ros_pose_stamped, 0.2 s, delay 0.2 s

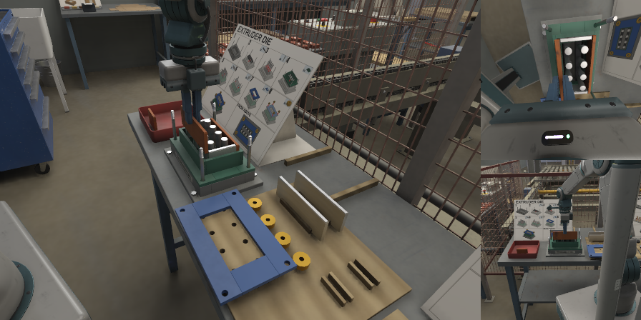R 515 34 143, 0 0 -100, 93 -37 0, 8. Base. Camera 143 -404 427, 64 51 -57, 64 -76 3
pose: {position: {x: 0.5147, y: 0.0344, z: 0.1433}, orientation: {x: -0.827, y: -0.563, z: 0.001, w: 0.002}}
gripper: {position: 0.0076}
base: {forward: 0.0000, left: 0.0000, turn_left: 0.000}

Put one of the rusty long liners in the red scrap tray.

pose: {position: {x: 0.5257, y: 0.0687, z: 0.2034}, orientation: {x: -0.826, y: -0.563, z: 0.000, w: 0.002}}
gripper: {position: 0.0003}
base: {forward: 0.0001, left: 0.0000, turn_left: 0.000}
